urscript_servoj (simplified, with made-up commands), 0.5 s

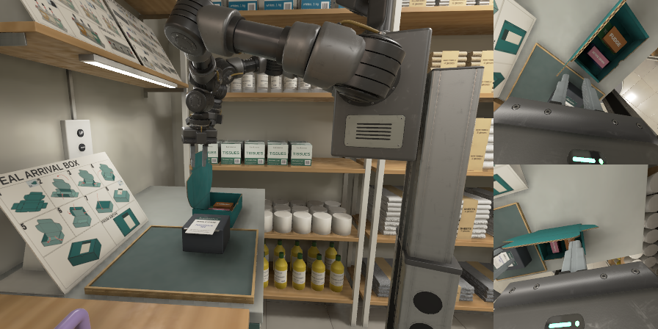R joints 114 4 -124 72 -62 25 -40, 647 -101 295, 15 2 -99, 33 -94 3, 0. L joints 109 10 -117 91 -61 13 -54, 574 84 237, 11 -7 -99, -71 -70 -3, 26. Torso joints 860. Base. Camera 68 820 396, 40 -90 -18, -91 -41 1
right: servoj([1.9925, 0.0706, -2.1567, 1.2502, -1.0904, 0.4380, -0.7027])
right: rq_move(255)
left: servoj([1.9020, 0.1774, -2.0395, 1.5831, -1.0712, 0.2225, -0.9506])
left: rq_move(194)
set_torso([0.860])
set_base([0.000, 0.000, 0.0000])

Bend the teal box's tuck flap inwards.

right: servoj([1.9575, -0.0336, -2.2093, 1.1883, -1.0161, 0.4959, -0.8206])
left: servoj([1.9003, 0.2548, -2.1442, 1.5101, -0.9558, 0.3469, -1.5780])
set_base([0.000, 0.000, 0.0003])
